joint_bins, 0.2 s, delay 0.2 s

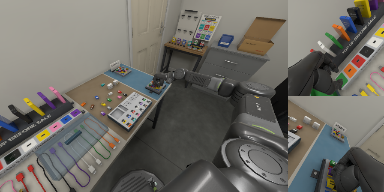R joints 79 74 -85 86 108 -27 -20, 573 -405 49, 24 18 -95, 91 31 28, 0, tips 21 44 80, 18 44 123, 6 44 74, -10 41 66, -22 39 60. L joints 124 107 -107 127 70 -71 33, 360 463 123, 0 -1 -100, -98 -20 0, 10, tips 15 -29 124, 16 -64 125, 6 -43 74, -10 -40 66, -21 -39 60. Torso joints 220. Base. Head -29 40. Camera 117 -38 509, 60 -37 -71, -47 -88 5

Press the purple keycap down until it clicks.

129 129 128 129 127 127 130 0 128 128 128 128 129 129 128 128 128 128 128 128 128 128 128 128 128 128 128 128 128 128 26 128 128 128 128 128 128 128 128 128 128 128 128 128 128 128 128 128 128 128 128 128
